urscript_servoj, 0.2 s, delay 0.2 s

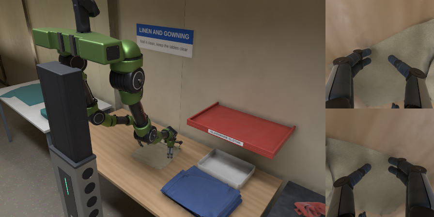R joints -11 15 53 26 -34 141, 572 -94 31, -1 0 -100, -83 -56 1, 37, tips 0 -28 145, 12 27 146, -12 27 147. L joints -7 8 63 16 -33 156, 548 145 32, 0 0 -100, 94 -35 0, 37, tips 0 27 146, 12 -26 146, -12 -27 146. Torso joints 804. Base. Camera -600 -1007 1107, 69 58 -43, 65 -76 1
servoj([-0.2000, 0.2687, 0.9335, 0.4501, -0.5973, 2.4577]) # right
rq_move(179) # right
set_thumb([0.000, -0.028, 0.145]) # right
set_index([0.012, 0.027, 0.146]) # right
set_middle([-0.012, 0.027, 0.147]) # right
servoj([-0.1254, 0.1416, 1.1080, 0.2779, -0.5839, 2.7280]) # left
rq_move(180) # left
set_thumb([0.000, 0.027, 0.146]) # left
set_index([0.012, -0.026, 0.146]) # left
set_middle([-0.012, -0.027, 0.146]) # left
set_torso([0.804])
set_base([0.000, 0.000, 0.0000])

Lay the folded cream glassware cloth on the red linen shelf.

servoj([-0.2012, 0.2849, 0.8804, 0.4753, -0.5619, 2.4276]) # right
set_thumb([0.000, -0.028, 0.146]) # right
set_index([0.012, 0.027, 0.147]) # right
servoj([-0.1293, 0.1512, 1.0667, 0.2804, -0.5510, 2.7297]) # left
rq_move(181) # left
set_thumb([0.000, 0.028, 0.145]) # left
set_index([0.012, -0.027, 0.146]) # left
